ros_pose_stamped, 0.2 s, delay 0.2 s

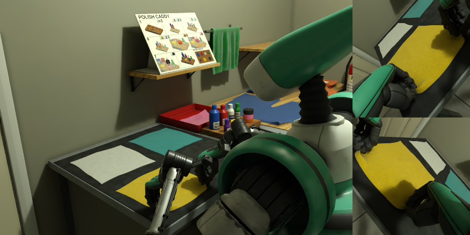R 465 -103 819, 2 0 -100, 95 32 2, 0, tips 16 45 122, 22 58 125, 4 57 125, -13 54 122, -27 55 109. L 459 100 819, 2 0 -100, -95 30 -2, 0, tips 16 -47 121, 22 -59 125, 4 -53 124, -13 -52 122, -27 -54 110. Base. Camera -153 670 1365, 67 -68 -30, -72 -69 -3
right_pose: {position: {x: 0.4647, y: -0.1030, z: 0.8186}, orientation: {x: 0.581, y: 0.814, z: 0.007, w: 0.008}}
right_gripper: {position: 0.0000}
right_thumb: {thumb_x: 0.0165, thumb_y: 0.0452, thumb_z: 0.1217}
right_index: {index_x: 0.0219, index_y: 0.0581, index_z: 0.1255}
right_middle: {middle_x: 0.0043, middle_y: 0.0571, middle_z: 0.1246}
right_ring: {ring_x: -0.0126, ring_y: 0.0535, ring_z: 0.1218}
right_little: {little_x: -0.0272, little_y: 0.0554, little_z: 0.1094}
left_pose: {position: {x: 0.4594, y: 0.0998, z: 0.8195}, orientation: {x: -0.590, y: 0.807, z: -0.009, w: 0.008}}
left_gripper: {position: 0.0000}
left_thumb: {thumb_x: 0.0165, thumb_y: -0.0469, thumb_z: 0.1207}
left_index: {index_x: 0.0217, index_y: -0.0587, index_z: 0.1252}
left_middle: {middle_x: 0.0036, middle_y: -0.0533, middle_z: 0.1237}
left_ring: {ring_x: -0.0127, ring_y: -0.0525, ring_z: 0.1219}
left_little: {little_x: -0.0272, little_y: -0.0539, little_z: 0.1097}
base: {forward: 0.0000, left: 0.0000, turn_left: 0.000}

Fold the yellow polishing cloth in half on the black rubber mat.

right_pose: {position: {x: 0.4736, y: -0.1029, z: 0.8370}, orientation: {x: 0.581, y: 0.814, z: 0.007, w: 0.008}}
right_gripper: {position: 0.0004}
right_thumb: {thumb_x: 0.0185, thumb_y: 0.0642, thumb_z: 0.1127}
right_index: {index_x: 0.0198, index_y: 0.0422, index_z: 0.1194}
right_middle: {middle_x: 0.0044, middle_y: 0.0507, middle_z: 0.1224}
right_ring: {ring_x: -0.0126, ring_y: 0.0521, ring_z: 0.1218}
right_little: {little_x: -0.0273, little_y: 0.0541, little_z: 0.1094}
left_pose: {position: {x: 0.4677, y: 0.1004, z: 0.8373}, orientation: {x: -0.587, y: 0.810, z: -0.009, w: 0.005}}
left_thumb: {thumb_x: 0.0187, thumb_y: -0.0637, thumb_z: 0.1128}
left_index: {index_x: 0.0203, index_y: -0.0432, index_z: 0.1191}
left_middle: {middle_x: 0.0043, middle_y: -0.0489, middle_z: 0.1219}
left_ring: {ring_x: -0.0127, ring_y: -0.0518, ring_z: 0.1219}
left_little: {little_x: -0.0270, little_y: -0.0536, little_z: 0.1096}
base: {forward: 0.0001, left: -0.0001, turn_left: 0.000}
